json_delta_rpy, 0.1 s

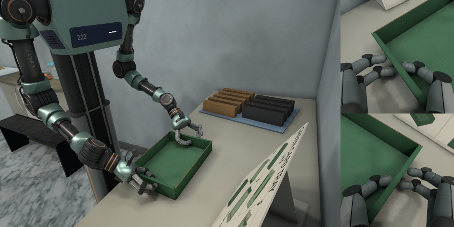R 458 -139 24, 70 42 -58, 64 -74 23, 16, tips 0 -15 128, 12 25 132, -12 11 128. L 430 142 24, 77 -29 -57, -49 -84 -23, 17, tips 0 15 128, 12 -26 132, -12 -11 128. Base. Camera 876 -508 547, -59 68 -43, 78 62 -9

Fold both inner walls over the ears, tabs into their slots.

{"right": {"position": {"x": 1.8, "y": 1.1, "z": 3.8}, "rotation": {"roll": 0.0, "pitch": 0.1, "yaw": -1.3}, "grip": 0.15, "thumb": {"thumb_x": 0.0, "thumb_y": -2.2, "thumb_z": 0.3}, "index": {"index_x": 0.0, "index_y": 1.7, "index_z": 0.1}, "middle": {"middle_x": 0.0, "middle_y": 1.9, "middle_z": -0.5}}, "left": {"position": {"x": 0.6, "y": -1.0, "z": 3.7}, "rotation": {"roll": 0.3, "pitch": 0.5, "yaw": 1.2}, "grip": 0.16, "thumb": {"thumb_x": 0.0, "thumb_y": 1.3, "thumb_z": 0.3}, "index": {"index_x": 0.0, "index_y": -1.7, "index_z": -0.1}}}
